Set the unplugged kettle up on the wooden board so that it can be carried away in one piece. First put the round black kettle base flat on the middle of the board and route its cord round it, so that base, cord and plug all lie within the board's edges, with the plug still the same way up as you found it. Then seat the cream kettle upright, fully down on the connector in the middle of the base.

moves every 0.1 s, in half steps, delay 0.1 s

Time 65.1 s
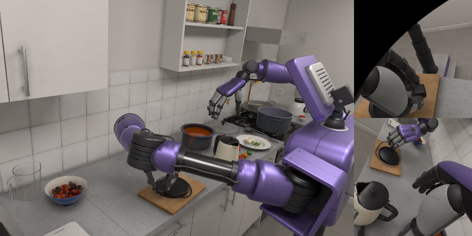C519 R592631678500600500412500452165t526486717i537677719m507678720r478679713l452676683e739573695 L495691551510596473401511502032t526444716i538383720m507390718r478390713l452387691e485600464

L507498502491502504500
hold
hold
L500498497501500502500
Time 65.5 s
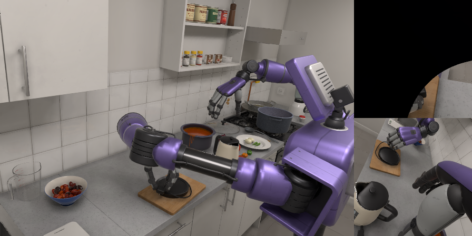C519 R591631677500600500412500452165t526486717i537677719m507678720r478679713l452676683e739573695 L496691552508594467400509503032t526444716i538383720m507390718r478390713l452387691e486600472

L502498499
hold
hold
L503500500500504500500
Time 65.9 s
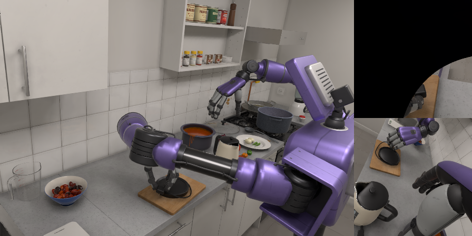C519 R591631677500600500412500452165t526486717i537677719m507678720r478679713l452676683e739573695 L496691552507594467400509503032t526444716i538383720m507390718r478390713l452387691e486600471

L506500501498510501500
L509498506497516502500
L513496507495522504500e519504578
L516496511494528505500
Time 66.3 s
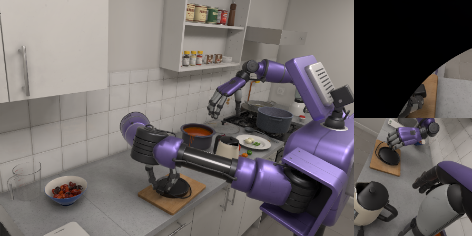C519 R591631677500600500412500452165t526486717i537677719m507678720r478679713l452676683e739573695 L496691553504594465401509512032t526444716i538383720m507390718r478390713l452387691e487600475

L516496511492534506500
L520498510493534508500
L520496510493534508500
L520494510493534508500e532500581
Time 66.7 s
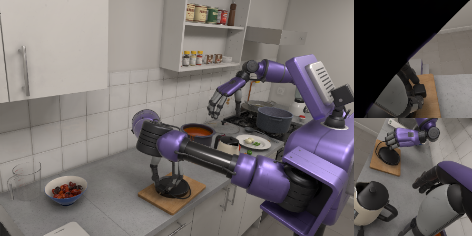C519 R591631678500600500412500452165t526486717i537677719m507678720r478679713l452676683e739572695 L499691555491592462407506536032t526444716i538383720m507390718r478390713l452387691e490598486

L520496510493534508500e536488580
L519496508495534506500e538478576
L519496505495534506500e534486564
L522496503495534506500e531492557
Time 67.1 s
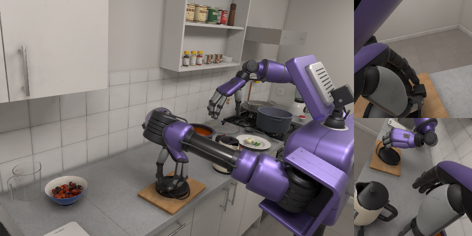C519 R591631678500600500412500452165t526486717i537677719m507678720r478679713l452676683e739573695 L501690557476590462419504559032t526444716i538383720m507390718r478390713l452387691e496592497

L524498502496534505500e533486556
L523498500496532505500e536476553
L524498499496532505500e532484549
L523496497496534505500e526494541
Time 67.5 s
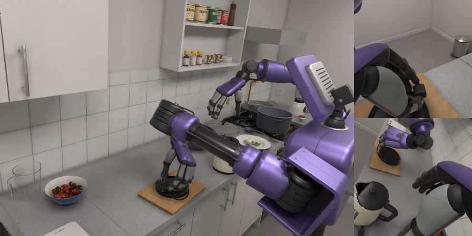C519 R591631677500600500412500452165t526486717i537677719m507678720r478679713l452676683e739572695 L505690558462587468438502578032t526444716i537383720m507390718r478390713l452387691e501584505

L523498497496532505500e521502534
L523498497496532505500e517504529
L523498497498532504500e517502529
L522498496498532504500e515504526
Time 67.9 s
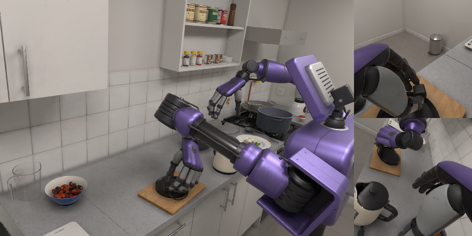C519 R591631677500600500412500452165t526486717i537677719m507678720r478679713l452676683e739573695 L509690559451584479461500592032t526444716i537383720m507390718r478390713l452387691e505579509

L520498493496530505500e515500523
L518498494498526504500
L515498496497522502500
L510498497497516502500
